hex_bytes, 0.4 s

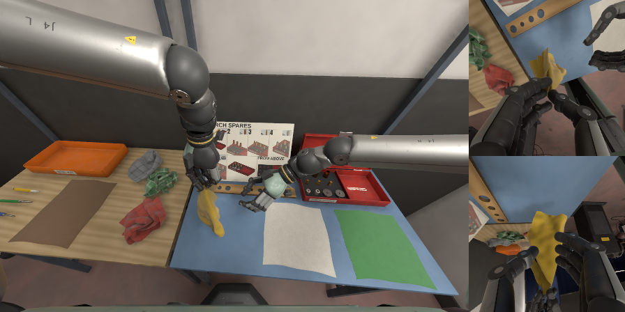R 40 478 272, -75 65 -14, 13 -5 -99, 26, tips 0 -23 145, 23 21 146, 0 21 147, -23 21 146. L -87 379 271, -6 100 -7, 84 1 -54, 0, tips 0 10 144, 23 -1 145, 0 -7 148, -23 4 145. Base. Head 0 45. Camera 672, 0 71 70, 100 0 0

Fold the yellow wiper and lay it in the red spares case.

7617878257536AB758CAE8008008008008008008008008008008008007BF7E57FE839802A7CFFF800800800800800800800800800800800800800800800800800
